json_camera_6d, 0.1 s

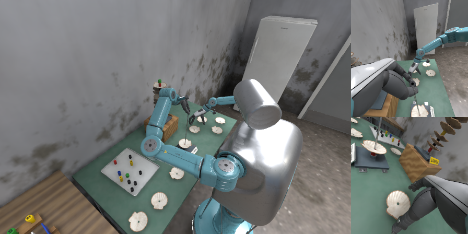R 182 54 1343, -5 86 51, -100 -2 -6, 96, tips 15 -12 123, 24 102 126, 7 106 125. L 79 -36 981, 46 74 49, -14 61 -78, 5, tips 17 -32 124, 16 -58 125, 7 -45 63. Base. Camera 930, 4 -79 -61
{"right": {"position": [0.182, 0.054, 1.343], "rotation": [0.037, 0.510, -0.860, -0.998, -0.021, -0.056], "gripper": 0.096, "thumb": [0.015, -0.012, 0.123], "index": [0.024, 0.102, 0.126], "middle": [0.007, 0.106, 0.125]}, "left": {"position": [0.079, -0.036, 0.981], "rotation": [0.874, -0.294, -0.386, -0.142, 0.606, -0.783], "gripper": 0.005, "thumb": [0.017, -0.032, 0.124], "index": [0.016, -0.058, 0.125], "middle": [0.007, -0.045, 0.063]}, "base": [0.000, 0.000, 0.000]}

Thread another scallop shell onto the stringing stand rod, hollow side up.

{"right": {"position": [0.173, 0.067, 1.350], "rotation": [0.038, 0.509, -0.860, -0.998, -0.020, -0.056], "gripper": 0.096, "thumb": [0.015, -0.011, 0.123], "index": [0.024, 0.106, 0.124], "middle": [0.007, 0.106, 0.125]}, "left": {"position": [0.077, -0.035, 0.984], "rotation": [0.874, -0.289, -0.391, -0.143, 0.615, -0.775], "gripper": 0.000, "thumb": [0.017, -0.044, 0.121], "index": [0.018, -0.046, 0.121], "middle": [0.007, -0.045, 0.063]}, "base": [0.000, 0.000, 0.000]}
